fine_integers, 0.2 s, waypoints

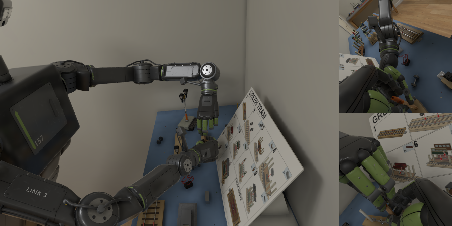R 529 246 80, -13 92 -38, 99 14 0, 2, tips 15 37 124, 24 54 125, 6 54 125, -10 43 56, -22 42 51. L 527 251 127, -3 1 -100, 12 99 1, 15, tips 15 -32 124, 24 -62 125, 6 -62 125, -10 -40 66, -21 -39 59. Base. Camera 571 -480 635, -20 85 -49, 98 14 -14
52908,24585,8029,-13648,-15681,-9135,214,1518,3728,12436,2425,5449,12504,582,5434,12455,-1025,4276,5567,-2184,4156,5125,52746,25142,12690,-1928,-31082,-122,1477,1477,-3221,12406,2365,-6173,12508,596,-6223,12539,-978,-3998,6598,-2129,-3865,5908,0,0,0

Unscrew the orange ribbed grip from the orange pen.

52923,24579,8029,-13646,-15666,-9129,0,1606,5484,11765,2256,4831,12261,540,4412,11935,-1060,4230,5584,-2130,4110,5173,52797,25173,12641,-1945,-31140,-184,1531,1468,-3256,12419,2371,-6230,12512,597,-6217,12541,-985,-4025,6570,-2108,-3863,5870,-1,-2,-4
